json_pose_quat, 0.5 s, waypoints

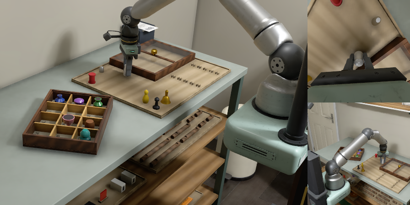R 664 -27 33, 0 0 -100, 77 -64 0, 28. Camera -344 1392 834, 46 -75 -47, -83 -56 8
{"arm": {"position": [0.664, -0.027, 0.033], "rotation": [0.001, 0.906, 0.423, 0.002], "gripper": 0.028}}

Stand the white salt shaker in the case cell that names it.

{"arm": {"position": [0.652, 0.039, 0.094], "rotation": [0.001, 0.906, 0.422, -0.004], "gripper": 0.000}}
